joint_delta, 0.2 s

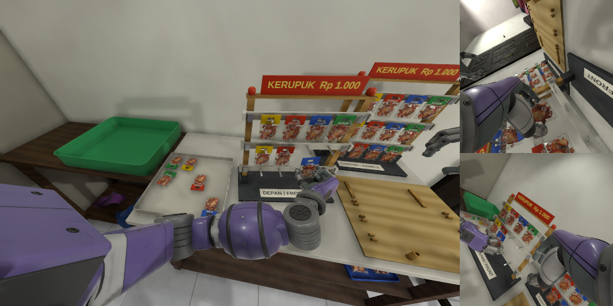R joints 94 54 -41 77 111 -67 -46, 616 -242 1043, 23 36 -91, 48 77 42, 30, tips 15 24 124, 21 69 125, 3 69 125, -12 70 121. L joints 60 12 -59 104 -38 -63 -18, 593 -14 908, 86 49 -16, -50 86 -3, 47, tips 15 -16 125, 24 -79 125, 6 -78 125, -10 -41 61. Torso joints 382. Base. Head 29 40. Camera 175 41 1271, 67 37 -64, 49 -87 0

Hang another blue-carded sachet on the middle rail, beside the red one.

R500500500500501500500500t500499500i500501500m500500500r499500501 L525508509480551527478485t500496499i500501500m500502500r500500500 B500500500 E500500
